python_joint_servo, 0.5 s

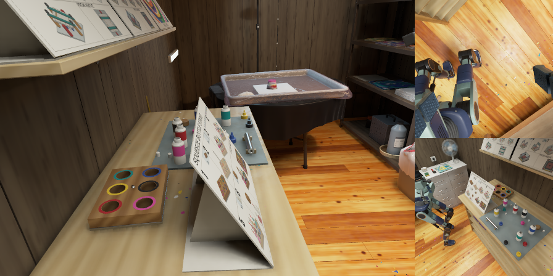R joints 24 -6 -33 124 -4 61 -55, 196 -279 1105, 0 0 -100, 0 -100 0, 138. Torso joints 387. Base. Camera 354 442 1342, 46 -79 -40, -88 -47 -7
arm.servo_j([0.415, -0.111, -0.580, 2.165, -0.070, 1.070, -0.959])
arm.gripper.move(0.138)
torso.move(0.387)
base.move(0.000, 0.000, 0.000)

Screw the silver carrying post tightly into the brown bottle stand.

base.move(0.037, -0.069, 0.087)
